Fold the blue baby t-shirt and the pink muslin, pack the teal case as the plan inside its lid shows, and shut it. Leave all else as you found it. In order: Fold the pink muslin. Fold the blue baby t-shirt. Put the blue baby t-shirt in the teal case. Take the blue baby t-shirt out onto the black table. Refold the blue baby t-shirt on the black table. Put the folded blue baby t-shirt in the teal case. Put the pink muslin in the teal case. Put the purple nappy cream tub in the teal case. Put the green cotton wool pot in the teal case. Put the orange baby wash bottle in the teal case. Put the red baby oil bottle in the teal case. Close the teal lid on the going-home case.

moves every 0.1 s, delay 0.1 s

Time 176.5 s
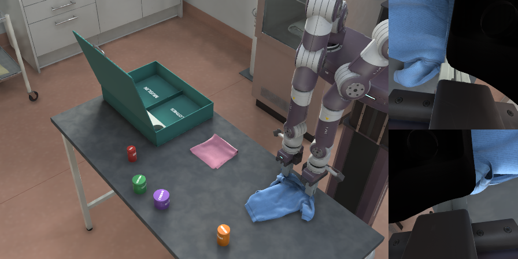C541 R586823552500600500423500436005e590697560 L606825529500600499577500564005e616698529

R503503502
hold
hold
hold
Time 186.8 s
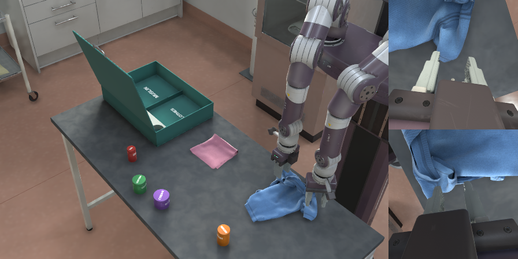C541 R578810541500600500423500437035e582684549 L604814508500600500600500491043e612687512

hold
hold
R501503501 L501504500500500500492
R501507501 L500509500
R502511502 L499515500
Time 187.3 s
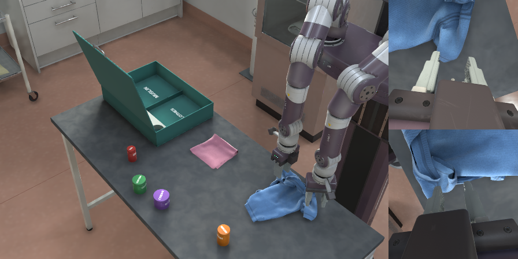C541 R578811541500600500423500437035e582685549 L604815508501600500600500491035e611689511

R502514502 L499517499
R502515502 L499514499
R501515502 L499510500
R501512502 L500505501
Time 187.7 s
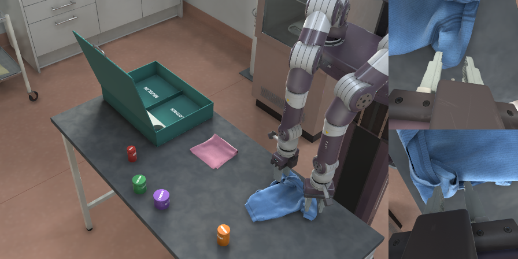C541 R578818541500600501423501437035e582692549 L603822508501600500600499491035e611695511

R501508502
hold
R501500500499500501497
hold
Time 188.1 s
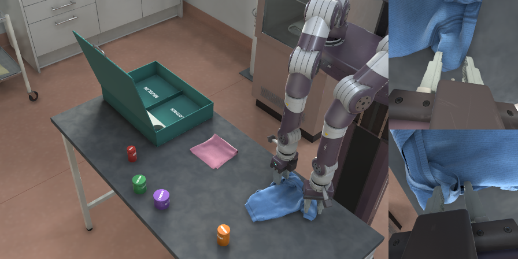C541 R579821542500600500423500437034e583694550 L603823508500600500600500491035e611695511

L501499500
hold
hold
hold
R501499501500500500503 L501502501
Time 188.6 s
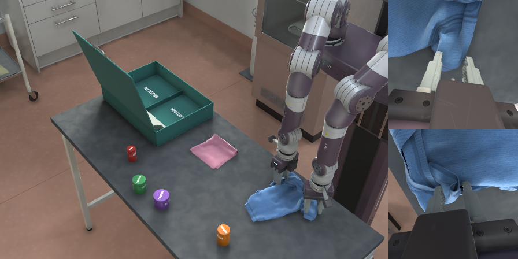C541 R579821541500600500423500437032e583694550 L603823508500600500600500491035e611695511

L501505501
L501509501
R500500501500500500497 L500510500
L501509501
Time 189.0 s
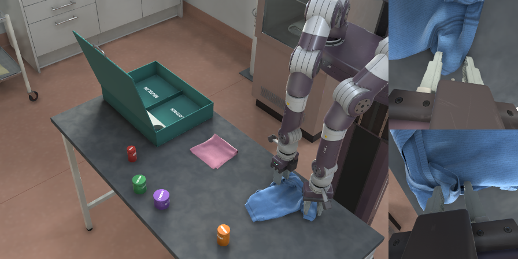C541 R578821541500600500423500437032e583694550 L603827508500600500600500491035e611699511

R501499501 L500506501
hold
hold
hold
